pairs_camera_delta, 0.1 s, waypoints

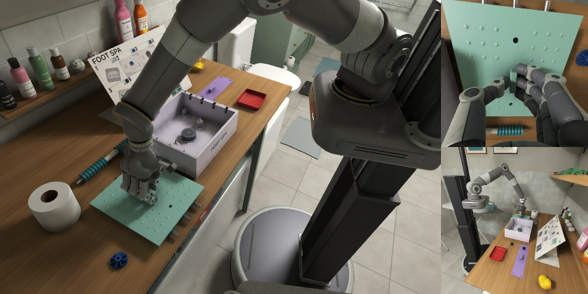R -217 127 814, -8 76 65, -46 55 -70, 8, tips 0 -19 175, 30 10 178, 0 13 177, -30 11 177. Base. Camera 731, 6 -72 -69

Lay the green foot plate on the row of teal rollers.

position x=+0 y=+0 z=+0 grip=+6 thumb thumb_x=+0 thumb_y=-4 thumb_z=+0 index index_x=+0 index_y=+4 index_z=+0 middle middle_x=+0 middle_y=+4 middle_z=+0 ring ring_x=+0 ring_y=+4 ring_z=+0 | base forward=+0 left=+0 turn_left=+0.0
